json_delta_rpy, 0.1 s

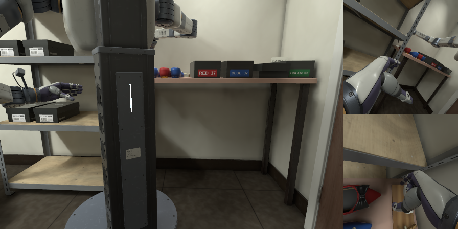R 664 -391 898, -7 -14 -99, 93 36 -11, 40, tips 15 9 124, 15 84 125, 6 44 74, -10 40 66, -21 40 59. L 237 123 764, -30 -93 -24, -87 36 -34, 96, tips 15 12 123, 21 -106 124, 4 -106 125, -13 -107 122, -28 -104 102. Base. Camera -727 171 854, 85 -47 -21, -49 -87 0

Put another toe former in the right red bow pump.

{"right": {"position": {"x": 15.4, "y": -9.5, "z": -1.5}, "rotation": {"roll": -1.4, "pitch": -0.6, "yaw": 5.7}}}
